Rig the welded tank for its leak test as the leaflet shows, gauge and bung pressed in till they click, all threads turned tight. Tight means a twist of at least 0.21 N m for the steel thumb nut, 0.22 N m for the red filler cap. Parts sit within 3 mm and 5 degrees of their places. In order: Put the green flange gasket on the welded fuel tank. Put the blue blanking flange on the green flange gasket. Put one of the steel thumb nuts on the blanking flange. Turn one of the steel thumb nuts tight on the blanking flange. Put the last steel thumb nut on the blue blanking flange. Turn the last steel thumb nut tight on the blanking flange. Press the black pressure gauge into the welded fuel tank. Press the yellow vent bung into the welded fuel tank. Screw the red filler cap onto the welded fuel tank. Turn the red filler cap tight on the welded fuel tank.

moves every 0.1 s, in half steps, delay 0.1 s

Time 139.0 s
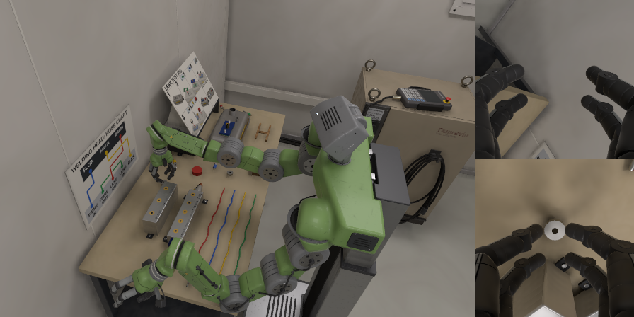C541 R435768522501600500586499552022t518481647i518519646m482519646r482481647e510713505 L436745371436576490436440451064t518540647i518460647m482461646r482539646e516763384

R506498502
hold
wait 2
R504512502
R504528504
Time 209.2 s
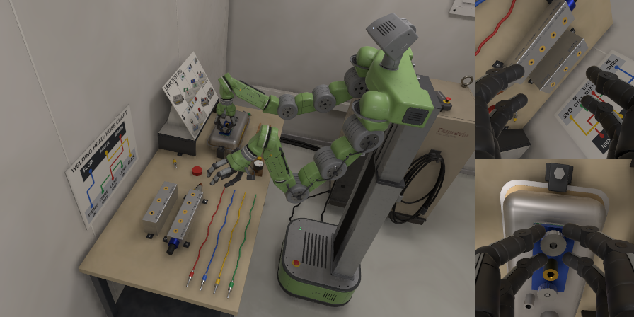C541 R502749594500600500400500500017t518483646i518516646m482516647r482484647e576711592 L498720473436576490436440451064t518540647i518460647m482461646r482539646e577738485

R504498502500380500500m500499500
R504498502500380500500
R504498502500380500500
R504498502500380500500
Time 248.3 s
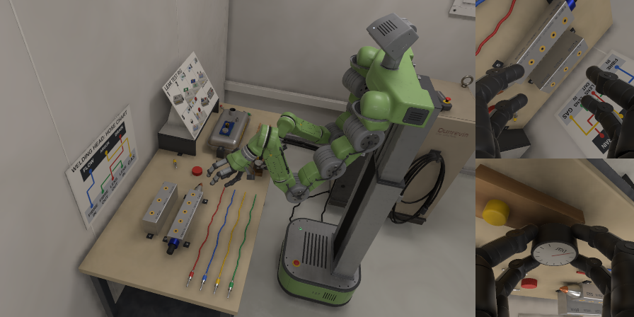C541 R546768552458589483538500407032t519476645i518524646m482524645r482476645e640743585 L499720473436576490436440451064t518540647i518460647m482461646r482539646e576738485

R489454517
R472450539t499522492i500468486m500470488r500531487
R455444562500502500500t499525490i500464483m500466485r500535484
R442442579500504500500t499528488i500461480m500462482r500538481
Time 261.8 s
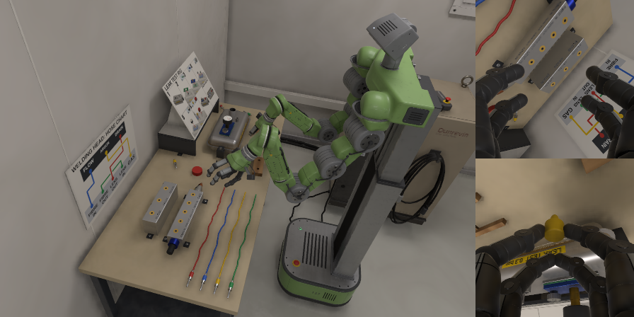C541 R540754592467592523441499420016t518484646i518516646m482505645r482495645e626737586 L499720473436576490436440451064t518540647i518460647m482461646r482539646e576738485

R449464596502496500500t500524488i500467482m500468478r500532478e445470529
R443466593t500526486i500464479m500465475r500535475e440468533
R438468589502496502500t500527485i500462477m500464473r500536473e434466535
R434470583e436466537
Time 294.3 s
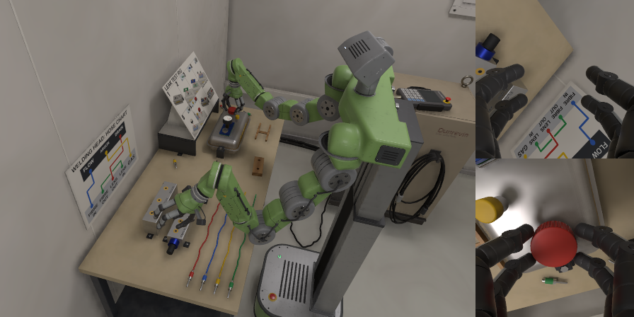C541 R511752644500600500411500546043t518471647i518529647m482529646r482470647e562712590 L460720422436576490436440452064t518540647i518460647m482461646r482539646e538738433

R502498498500430500500
hold
hold
hold
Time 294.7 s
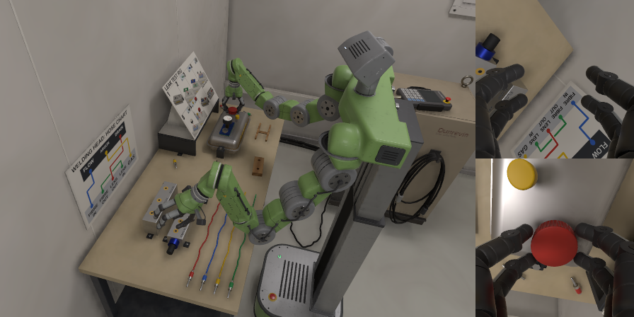C541 R511752644500600500400500496044t518470647i518530647m482529646r482470647e562711590 L460720422436576490436440452064t518540647i518460647m482461646r482539646e538738433

R502498496500504500500t500505500i500495500m500495500r500506500
R502498496500506500500
R502498496500506500500t500505500i500495500m500495500
R502498496500506500500t500505499i500493499m500494499r500507498
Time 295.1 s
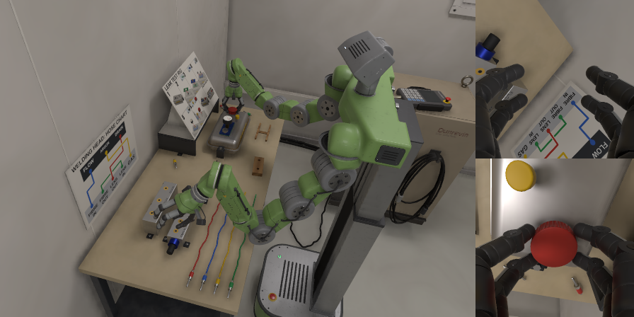C541 R511753644500600500400500498038t518473647i518526647m482526646r482473647e562711590 L460720422436576490436440452064t518540647i518460647m482461646r482539646e538738433

R502498498500508500500t500516495i500477492m500478492r500523491
R502498498500510500500t500526489i500464483m500464483r500536483
R502498498500522500500
R502496496500534500500t500522491i500468486m500470487r500532486
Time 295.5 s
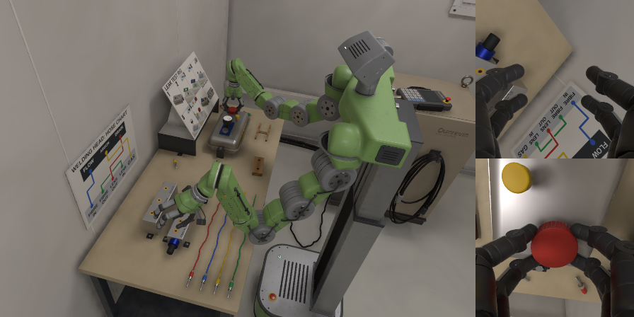C541 R511753644500600500400500504032t519476646i518523646m482523646r482477646e562711590 L460720422436576490436440452064t518540647i518460647m482461646r482539646e538738433

R502496496500540500500t499520492i500470487m500472488r500530487
R502496496500540500500i500471488m500473489r500529488
R502496496502540500500t499519493i500472488m500474489r500528488
R502496496502542500500
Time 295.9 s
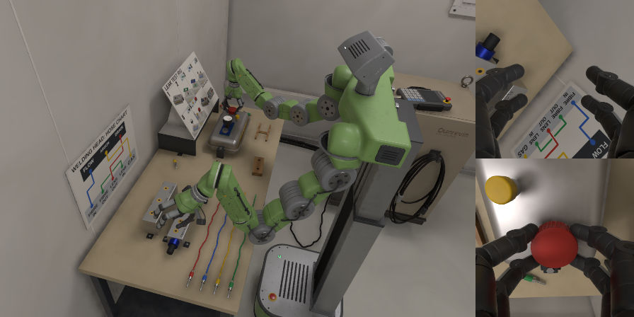C541 R511753644500600499404500529031t519476646i518523646m482523645r482477646e562711590 L460719422436576490436440452064t518540647i518460647m482461646r482539646e538738433

R502496498500542502500i500473489r500527489
R502496498500542502500
R502494496500540500500
R502496496500540500500
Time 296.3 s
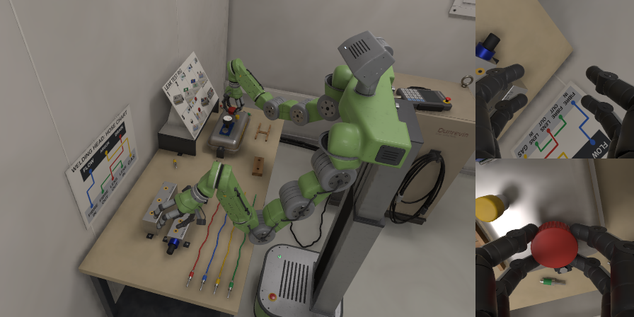C541 R511753644500600500417500556031t519476646i518523646m482523646r482477646e562712590 L460719422436576490436440452064t518540647i518460647m482461646r482539646e538738433

R502496498500532500500
R502494496500522500500
R502494496500516500500t500518493i500474489m500475490
R502494498500516500500
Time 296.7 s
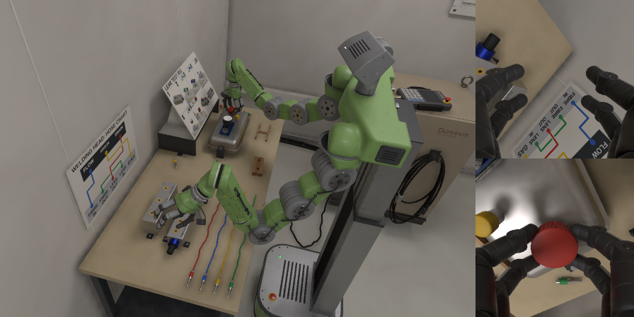C541 R511753644500600500430500572031t519476646i518523646m482523646r482477646e562712590 L460720422436576490436440452064t518540647i518460647m482461646r482539646e538738433

R502496496500500500500r500526490
hold
hold
Rt499517494
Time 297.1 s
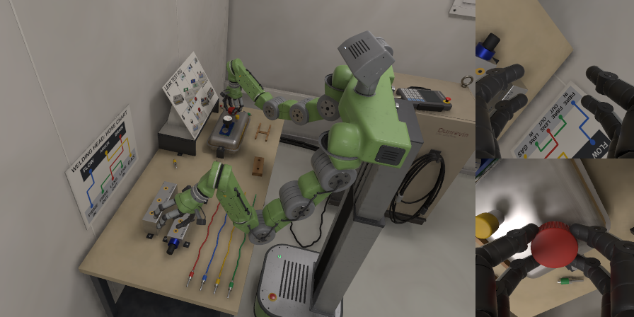C541 R511753644500600500431500573030t519477645i518523646m482522645r482477646e562712590 L460720422436576490436440452064t518540647i518460647m482461646r482539646e538738433

hold
Rt499515495i500478492m500479492r500522492
R502496496500498500500t500506498i500490497m500491497r500510497
R502496496500494500500t501500500i500500501m500500501r500500501
R502496496500490500500t500499500i500501500m500501500r500499500
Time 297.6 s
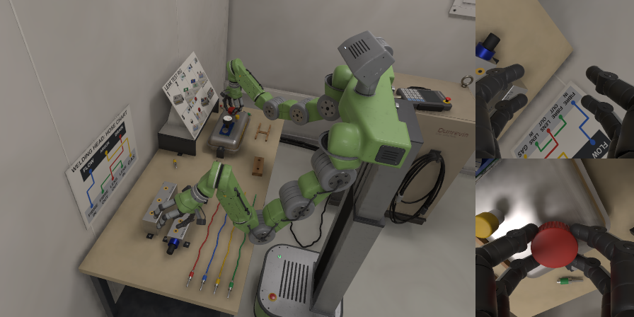C541 R511753644500600500430501571032t520476646i518524646m482523646r482476646e562712590 L460720422436576490436440452064t518540647i518460647m482461646r482539646e538738433

R502496496500490500500t500498500i500501500m500501500r500499500
R502496496500490500500i500501499m500502499r500498499
R502494496500490500500t500496500i500503500m500504500r500496500
R502494496500492500500i500503500m500504500
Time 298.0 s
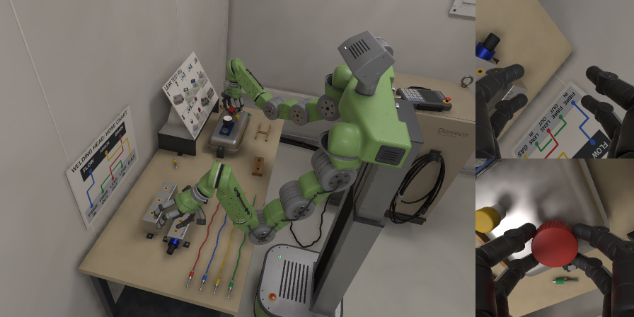C541 R511753644500600500425501566037t520474646i518526646m482526646r482474646e562712590 L460720422436576490436440452064t518540647i518460647m482461646r482539646e538738433

Rt500498500i500502500r500498500
R504496498t499499500i500502500m500502500r500498500
Ri500502500m500502500r500498500
Rt499498500i500502500m500502500r500498500
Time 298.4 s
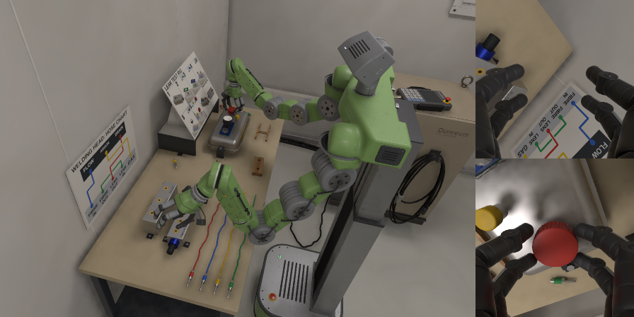C541 R511752643500600500423501564043t519471646i518529646m482529646r482471646e562712590 L460720422436576490436440452064t518540647i518460647m482461646r482539646e538738433

R502486498t500492500i500508500m500508500r500492500
R502470498t500487500i500513500m500513500r500487500
R506454494502500502500t500486500i500514500m500514500r500486500
R513448486502498502500
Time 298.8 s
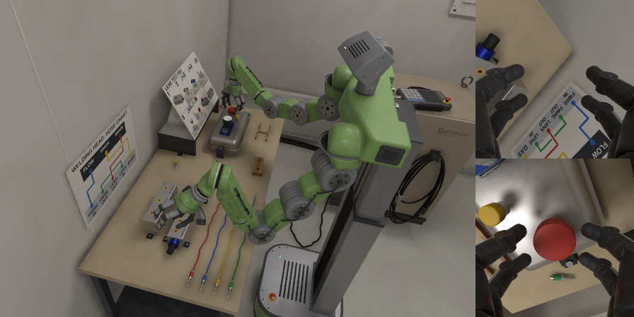C541 R511748643500600500423500564062t519461646i518538646m482538646r482462646e562710590 L460720422436576490436440452064t518540647i518460647m482461646r482539646e538738433

R523446477510488508500m500505500
R529444469519474517500
R536444463525466519500e552524444 Le498498500
R538444461529464519500e554526444
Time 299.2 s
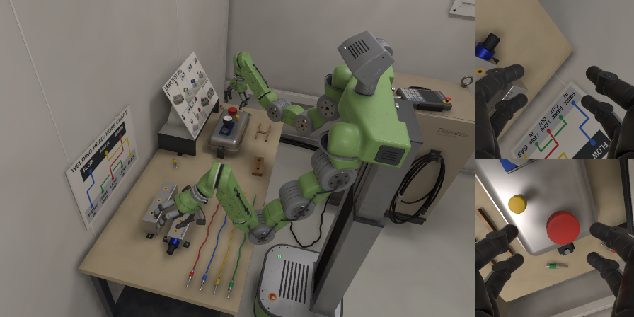C541 R515737639491599510417487554075t519454646i518545646m482545646r482455646e566711585 L460720422436576490436440452064t518540647i518460647m482461646r482539646e538738433

R536450463523472515500e546514450 Le498498502
R529458471514484509500e533498465
R519472483506492502500e517488481
Re504490492
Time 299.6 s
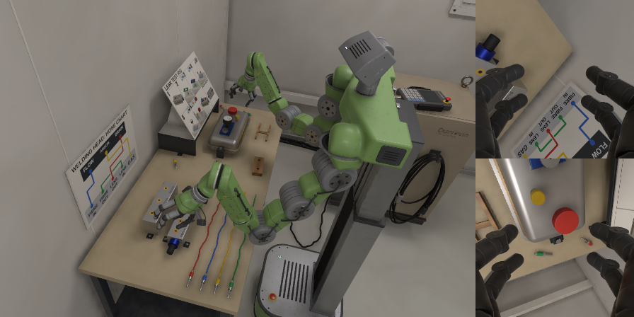C541 R521727633479595522411472536075t519454646i518545646m482545646r482455646e576715575 L460719422436576490436440452064t518540647i518460647m482461646r482539646e538738433

hold
hold
hold
hold
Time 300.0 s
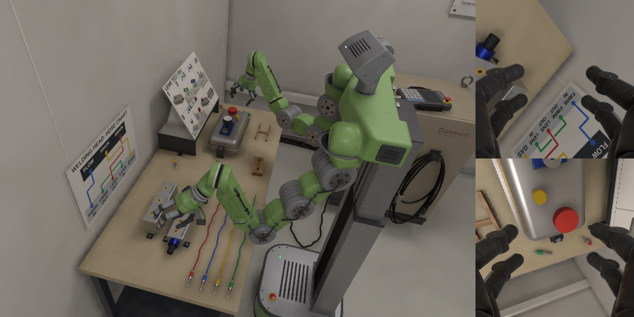C541 R522727633479595522411473536075t519454646i518545646m482545646r482455646e577713574 L460720422436576490436440452064t518540647i518460647m482461646r482539646e539738434

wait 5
R504498498
hold
hold
hold
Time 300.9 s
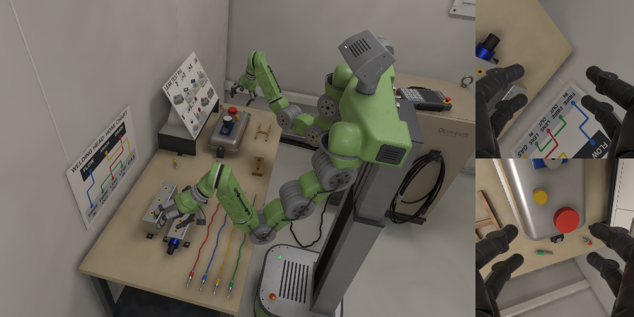C541 R522727632479595522411473536075t519454646i518545646m482545646r482455646e577713574 L460720422436576490436440452064t518540647i518460647m482461646r482539646e539738434

hold
hold
hold
hold
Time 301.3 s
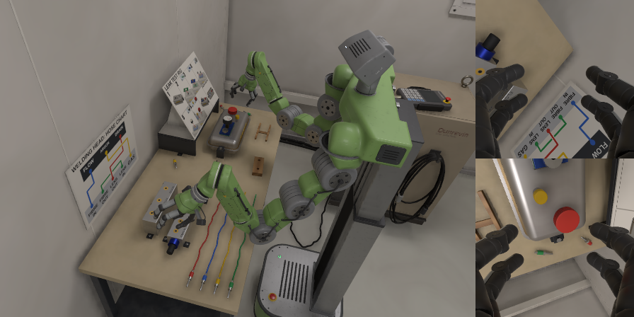C541 R522727632479595522411473536075t519454646i518545646m482545646r482455646e577713574 L460720422436576490436440452064t518540647i518460647m482461646r482539646e539738434

hold
hold
hold
hold
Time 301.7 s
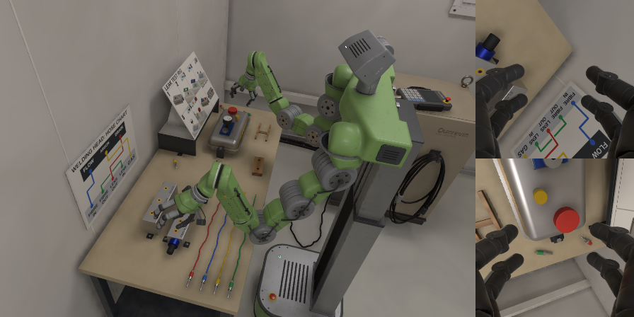C541 R522727632479595522411473536075t519454646i518545646m482545646r482455646e577713574 L460720422436576490436440452064t518540647i518460647m482461646r482539646e539738434

done
